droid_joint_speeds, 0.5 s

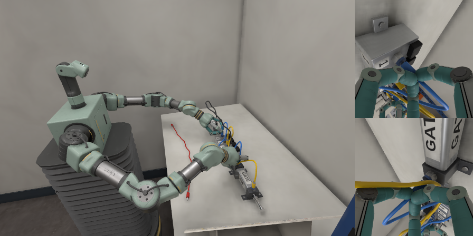R joints 66 39 -56 76 -127 56 46, 744 -225 89, 71 40 -59, -67 63 -39, 2, tips 0 -10 133, 3 2 128, -10 7 134. L joints 75 22 -77 76 -143 47 85, 742 12 89, 71 -46 -54, 68 65 34, 1, tips 0 11 134, 4 -2 128, -9 -7 135. Torso joints 287. Base. Camera 419 -860 718, 7 87 -49, 99 -13 -9

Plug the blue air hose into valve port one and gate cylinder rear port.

[-0.03, -0.02, 0.00, -0.05, 0.02, -0.04, -0.03, 1.00, 0.000, 0.000, 0.000, 0.000, 0.000, 0.000, 0.000, 0.000, 0.000, -0.03, -0.02, 0.01, -0.05, 0.01, -0.04, -0.02, 1.00, 0.000, 0.000, 0.000, 0.000, 0.000, 0.000, 0.000, 0.000, 0.000, -0.001, 0.000, 0.000, 0.000]
